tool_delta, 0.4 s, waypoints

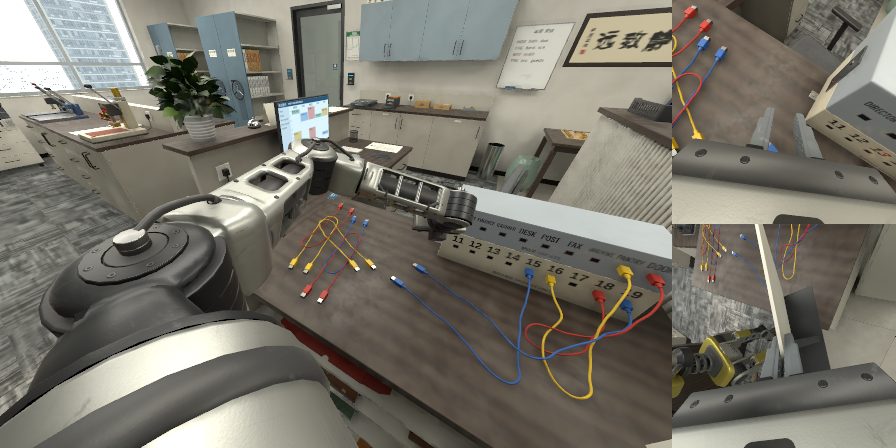R 522 173 -117, -30 82 50, 94 35 0, 4. L 258 374 510, 13 72 68, 98 0 -18, 28. Base. Head 55 35. Camera 502, 0 57 82, 100 0 0

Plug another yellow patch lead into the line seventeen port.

R500499499501500500496 L496466512467500535500 B500500500
